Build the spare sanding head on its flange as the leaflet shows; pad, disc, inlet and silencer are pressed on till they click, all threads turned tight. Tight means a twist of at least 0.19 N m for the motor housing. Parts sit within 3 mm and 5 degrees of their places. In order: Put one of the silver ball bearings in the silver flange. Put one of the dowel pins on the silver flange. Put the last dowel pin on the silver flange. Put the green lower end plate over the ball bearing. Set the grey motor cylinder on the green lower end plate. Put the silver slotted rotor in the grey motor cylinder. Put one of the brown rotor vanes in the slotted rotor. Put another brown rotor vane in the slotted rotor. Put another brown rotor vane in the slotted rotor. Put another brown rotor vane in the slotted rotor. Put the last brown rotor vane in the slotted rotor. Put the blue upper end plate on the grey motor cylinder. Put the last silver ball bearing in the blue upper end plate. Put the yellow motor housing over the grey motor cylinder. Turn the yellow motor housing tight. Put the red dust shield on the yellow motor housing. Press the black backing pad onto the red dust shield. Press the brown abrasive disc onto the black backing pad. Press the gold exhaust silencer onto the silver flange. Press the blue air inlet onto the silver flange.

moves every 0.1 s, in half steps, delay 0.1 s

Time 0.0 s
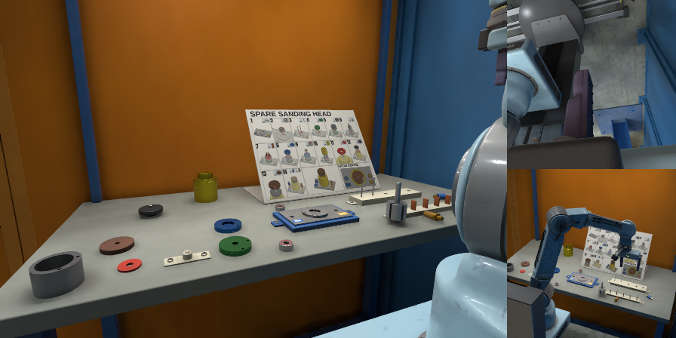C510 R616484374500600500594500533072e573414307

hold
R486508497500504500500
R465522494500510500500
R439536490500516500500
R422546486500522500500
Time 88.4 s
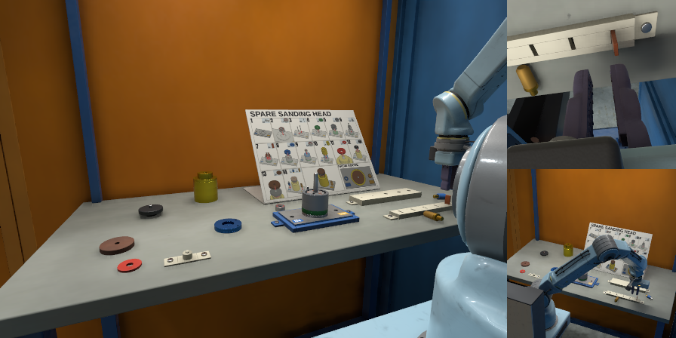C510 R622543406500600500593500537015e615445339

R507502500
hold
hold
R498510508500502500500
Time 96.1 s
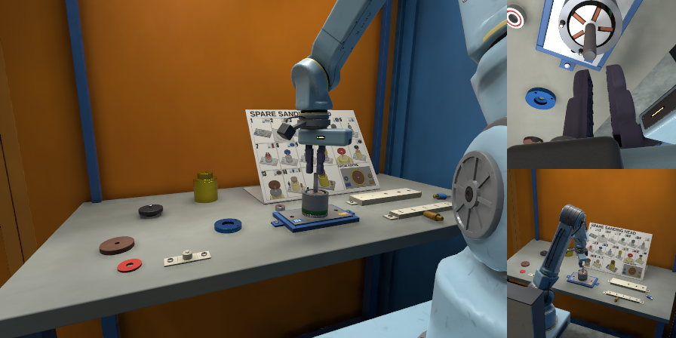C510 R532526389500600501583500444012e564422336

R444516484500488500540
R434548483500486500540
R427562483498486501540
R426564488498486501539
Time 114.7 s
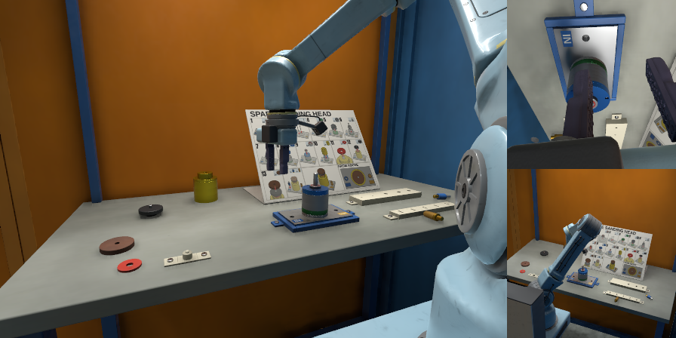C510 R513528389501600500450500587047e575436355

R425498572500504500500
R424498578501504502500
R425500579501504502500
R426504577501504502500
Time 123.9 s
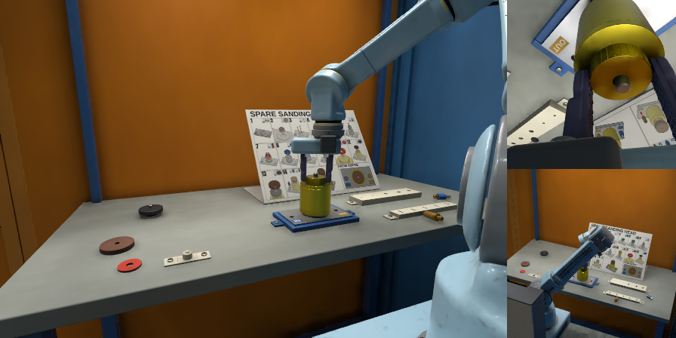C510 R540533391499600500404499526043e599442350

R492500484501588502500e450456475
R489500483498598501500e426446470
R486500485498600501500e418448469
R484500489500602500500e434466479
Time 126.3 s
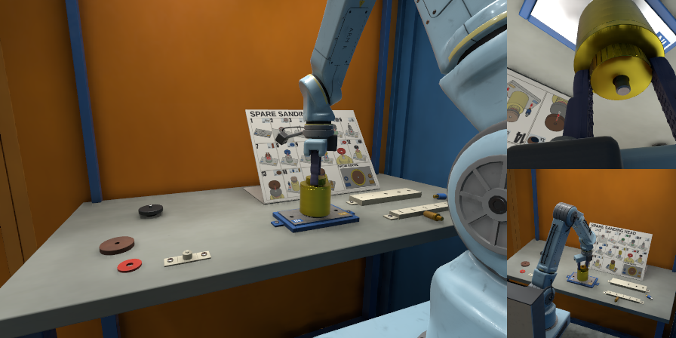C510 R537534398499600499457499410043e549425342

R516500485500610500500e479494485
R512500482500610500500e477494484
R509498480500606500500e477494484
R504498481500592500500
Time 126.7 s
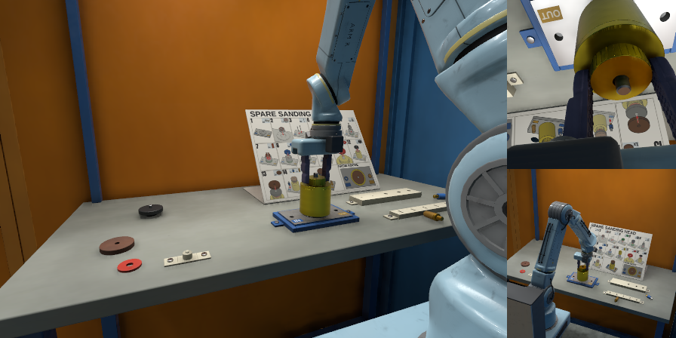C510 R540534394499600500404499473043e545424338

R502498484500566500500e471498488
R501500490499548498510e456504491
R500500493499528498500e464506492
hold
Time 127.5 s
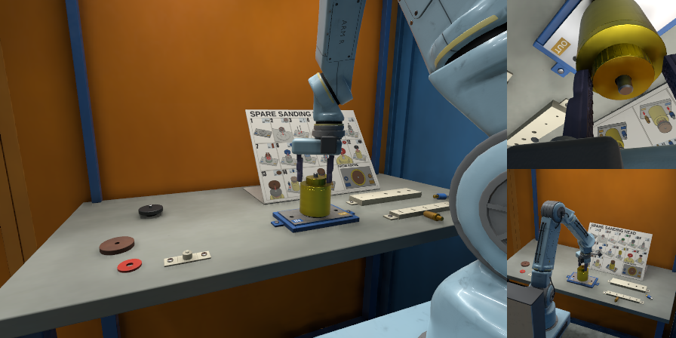C510 R540534391499600500403499523053e536424335

R505498504500480500500e487502501
R501500509500458500500e489506505
R500500514500432500500e502506511
R498500518500412500500e517504515
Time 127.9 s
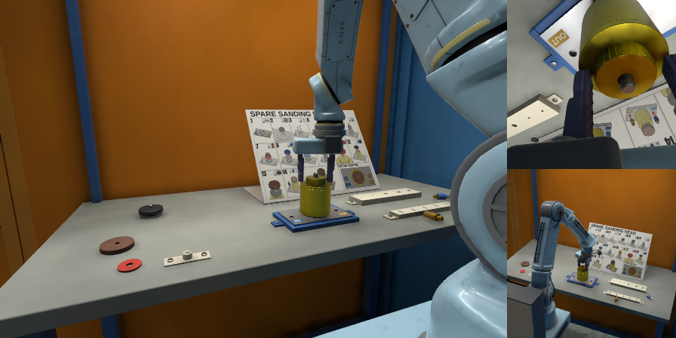C510 R541533392499600500400499500053e534424335

R495500522499398498500e525502517
R490502521499392498500
R483500518500388500500
R481500515500388500500
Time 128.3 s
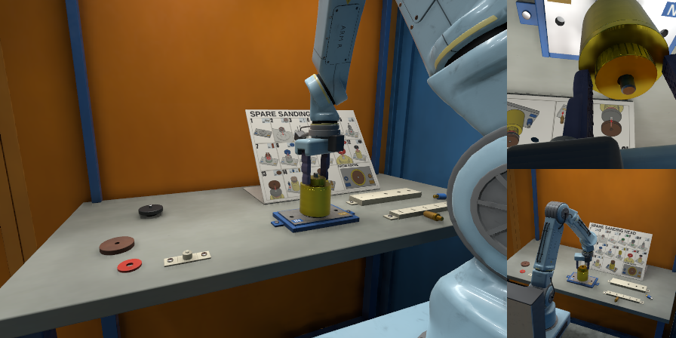C510 R539534397500600500429500429053e538425339

R478500510500388500500
R476500506499388498500
R476500499499388498500
R475500495500386500500
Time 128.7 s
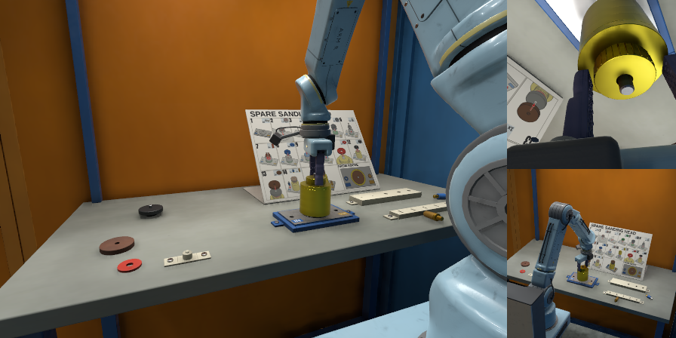C510 R534533399500600500508500400053e542425341

R479500490500390500500
R481500486499390498500
R484500482499388498500
R489500479500388500500e530496495
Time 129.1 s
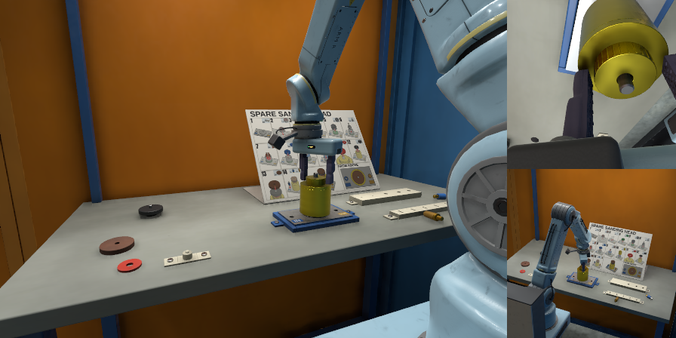C510 R530533396501600500581499441053e546425341

R494500476500388500500e533494495
R498500475499388498500
R504500476499388498500
R511500476500388500500
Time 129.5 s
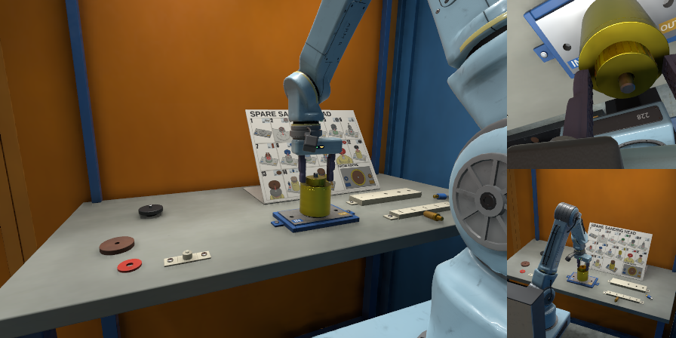C510 R529533391501600501597499524053e553424340

R516500480500392500500
R515500483500394500500
R518500488500392500500
R523500492499392498500
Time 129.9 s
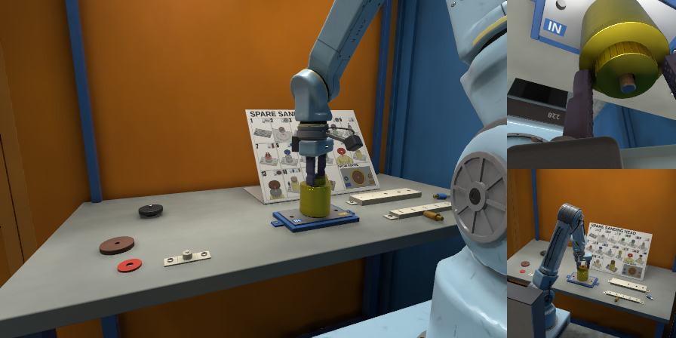C510 R532533387500600501547499588053e560423338

R522500498499396498500
R523500502500394500500e549510506
R522500505498394501500
R521500510498396501500
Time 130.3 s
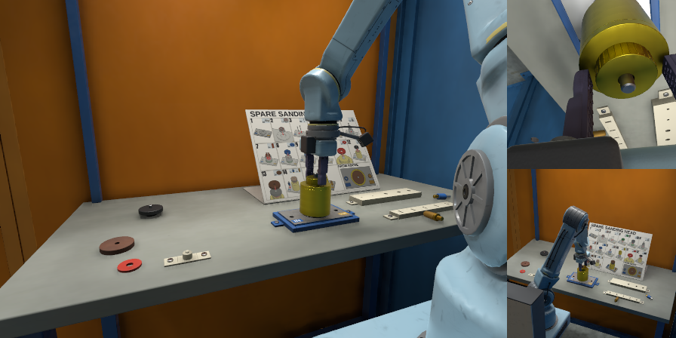C510 R537533386500600501468499595053e569424339

R517500515500398500500
R514500517500400500500
R509502518500406500500
R507502515500426500500
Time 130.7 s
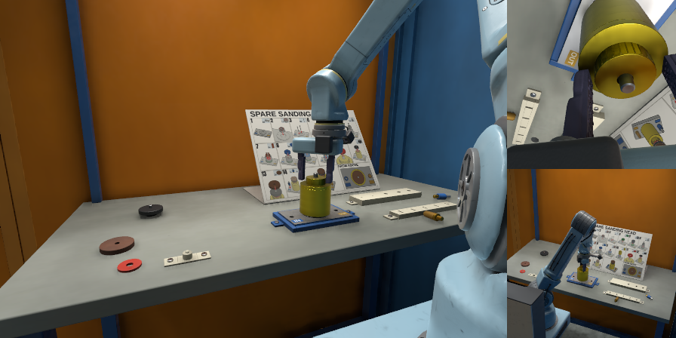C510 R540533390499600500411499545053e579428342

R502500511500450500500
R497502507500474500500
R495504503500494500460
R497502499500500500460
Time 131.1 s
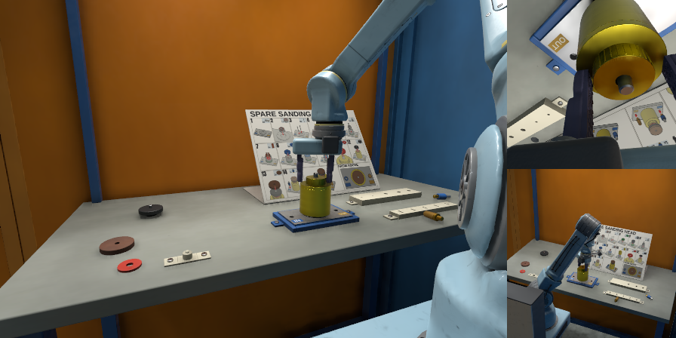C510 R541534392499600500401499514053e583430344

R499500498500500500460
R499500498500500500490
R499500498500500500490
R499500498500500500490
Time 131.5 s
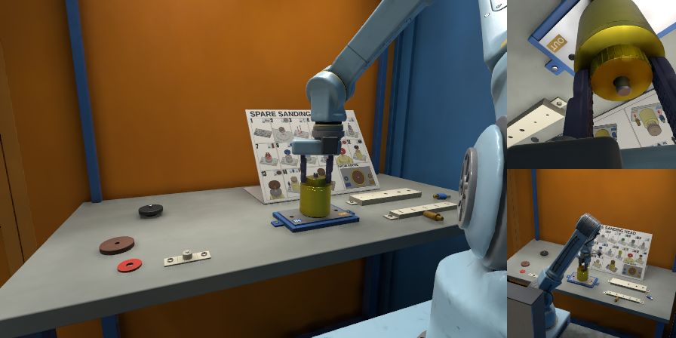C510 R540534392499600500401499514043e583431345

hold
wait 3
R498500494500524500500
R498500489500550500500
R496500486500574500500
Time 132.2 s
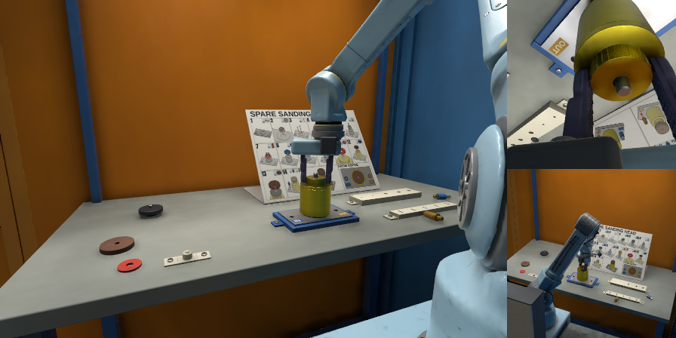C510 R540534391499600500404499527043e582430344

R492500484500592500500
R487500484500604500500
R486500485500606500500
R482500488500608500500
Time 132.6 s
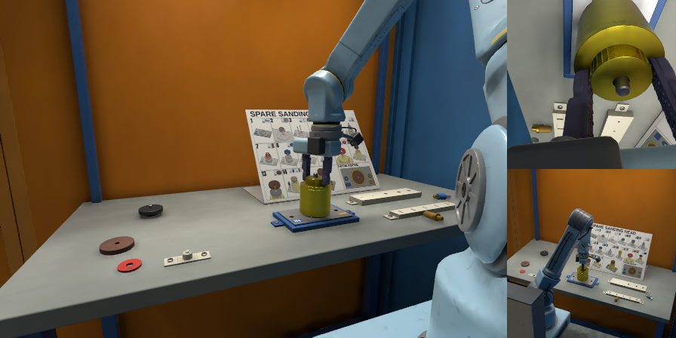C510 R538534388500600501444499583043e574426341

R480500491500606500500e463490491
R479500497500606500500
R479500501500606500500
R482500505501608502500
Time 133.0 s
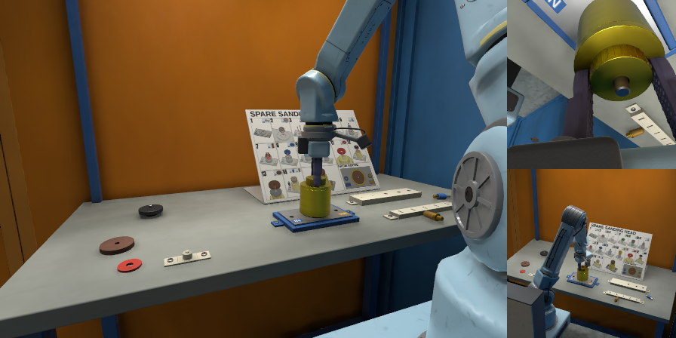C510 R534534387500600501523499597043e565424339

R482500509501608502500
R484500513500608500500
R486500516500610500500
R492500517500612500500
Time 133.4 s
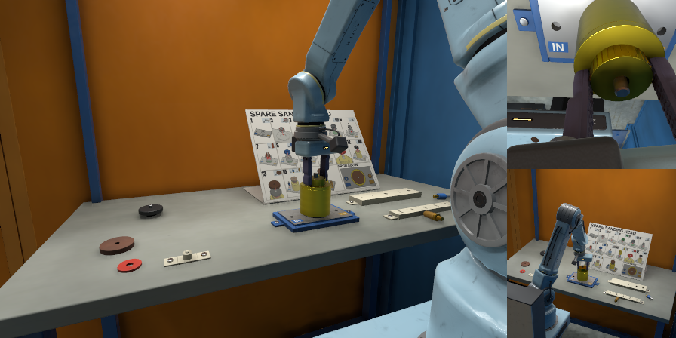C510 R530534390500600501587499549043e557423339

R496500519500614500500
R500500519500614500500
R505500518500612500500e478504507
R509500518500614500500e482504505
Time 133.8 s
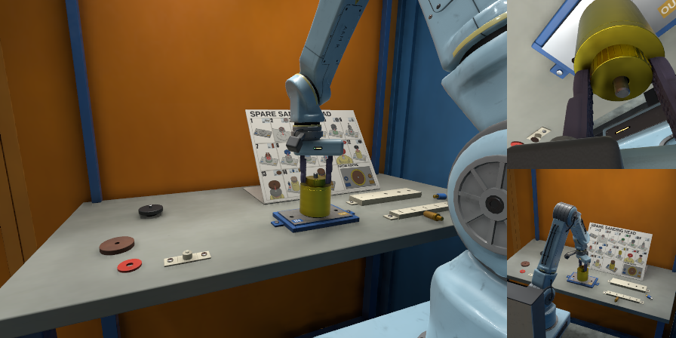C510 R530534394501600500594499466043e550424341

R513500516500614500500
R516500514500612500500
R518500510501612502500
R519500504501612502500
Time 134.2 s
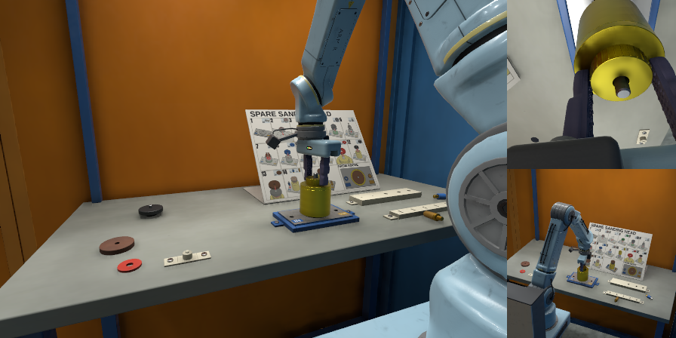C510 R533534398500600499534499406043e545425342

R522500500502610499500
R521500496502612499500
R521500491502614499500
R517500486502614499500e482496488
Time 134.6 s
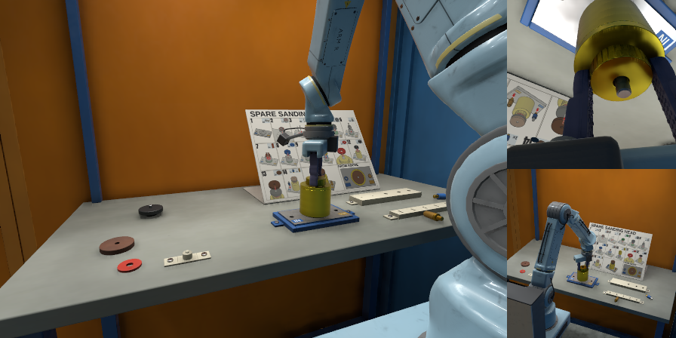C510 R537534397500600499452499413043e540425340

R515500483502612499500
R511498481502608499500
R506498480502604499500
R502500482500588500500
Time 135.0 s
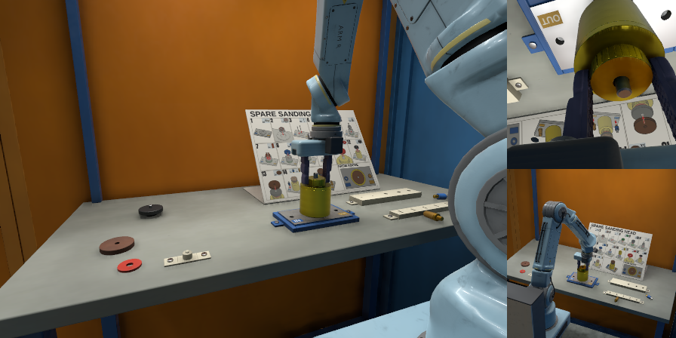C510 R540534394499600500402499478043e535425338

R500500486500568500510e458504487
R501498490500542500500e462506489
R500500496500516500500
hold
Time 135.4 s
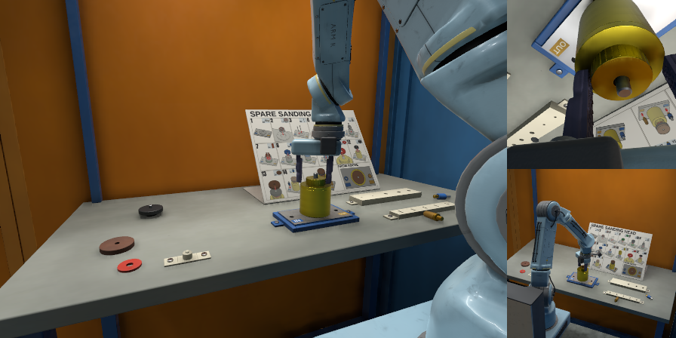C510 R540534391499600500403499523053e527426335

R500500500
R502498499
R504498500
R504498502500486500500e491504501
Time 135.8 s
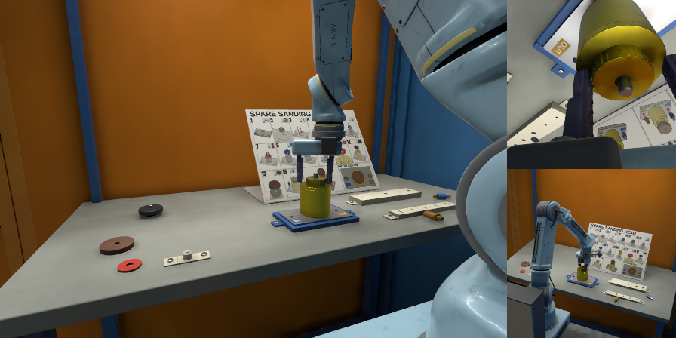C510 R540534391499600500403499523053e527426335

R503498508500462500500
R500500514500436500500
R500500519500414500500
R494500520499400498500
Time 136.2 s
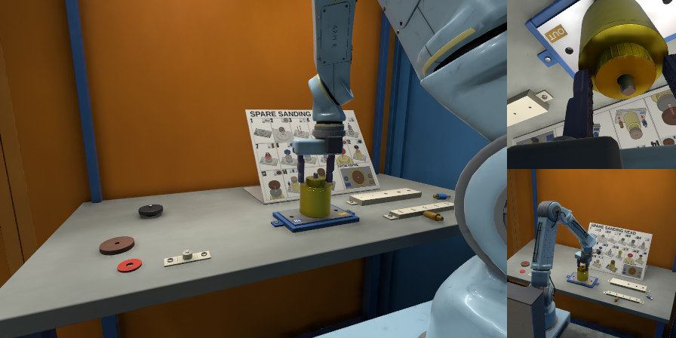C510 R541534393499600500401499487053e528426336

R490500521499392498500
R486500519500390500500
R482500516500388500500
R479500511500388500500
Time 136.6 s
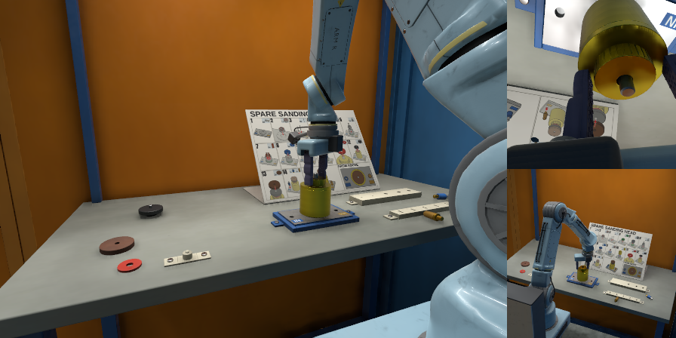C510 R538534397500600500443500418053e534426339

R476500506499388498500
R475500502499388498500
R476500496500390500500
R479500490498390501500
